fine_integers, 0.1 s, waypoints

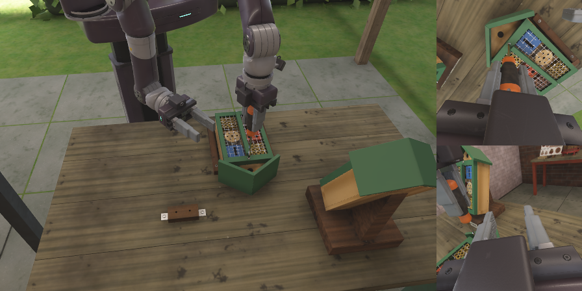R 505 -70 219, 96 26 -4, 26 -97 0, 46. L 548 52 224, -1 0 -100, -100 -10 1, 27. Base. Camera 1026 -342 763, -60 36 -71, 52 86 0
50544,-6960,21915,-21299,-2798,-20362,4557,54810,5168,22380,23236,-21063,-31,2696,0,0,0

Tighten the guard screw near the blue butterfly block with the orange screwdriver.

50571,-6986,21886,-21226,-2923,-20305,4556,54757,5131,22181,18554,-25269,-85,1649,7,-5,0
